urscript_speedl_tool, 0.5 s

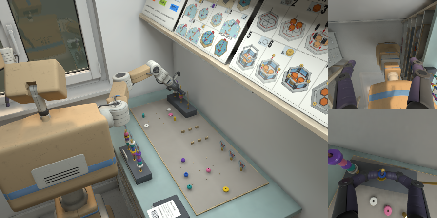R 70 883 1494, 51 77 38, 60 0 -80, 11, tips 0 -15 130, 0 13 130. L -733 681 1148, 0 100 0, 91 0 42, 126, tips 0 75 146, 0 -74 147. Base. Camera 1001, -3 56 83, 100 5 0

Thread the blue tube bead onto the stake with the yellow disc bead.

speedl(in_tool([-0.001, 0.000, 0.001, 0.00, 0.00, 0.00]), a=5) # right
rq_move(218) # right
set_thumb([0.000, -0.017, 0.004]) # right
set_index([0.000, 0.018, 0.005]) # right
speedl(in_tool([0.000, 0.000, 0.000, 0.00, 0.00, 0.00]), a=5) # left
rq_move(0) # left
set_thumb([0.000, 0.000, 0.000]) # left
set_index([0.000, 0.000, 0.000]) # left
set_base([0.000, 0.000, 0.000])
